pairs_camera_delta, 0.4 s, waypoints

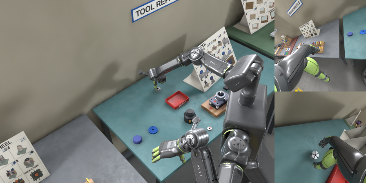R 147 -43 1982, 10 71 70, 40 -67 63, 66, tips 15 6 124, 24 88 125, 7 88 125, -10 40 66, -22 39 59. L 135 276 1168, 10 72 69, 94 16 -30, 96, tips 15 12 123, 21 -106 124, 4 -106 125, -13 -107 122, -28 -104 102. Base. Camera 2266, -10 -72 -69

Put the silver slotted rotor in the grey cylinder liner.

R: position x=+0 y=+10 z=+9 rotation rx=-0.5 ry=+0.2 rz=-0.1 grip=-10 thumb thumb_x=+0 thumb_y=+5 thumb_z=+0 index index_x=+0 index_y=-5 index_z=+0 middle middle_x=+0 middle_y=-5 middle_z=+0 little little_x=+0 little_y=+0 little_z=-1 | L: rotation rx=+0.0 ry=-0.1 rz=+0.1 thumb thumb_x=+0 thumb_y=+0 thumb_z=+0 | base forward=+0 left=+0 turn_left=+0.0
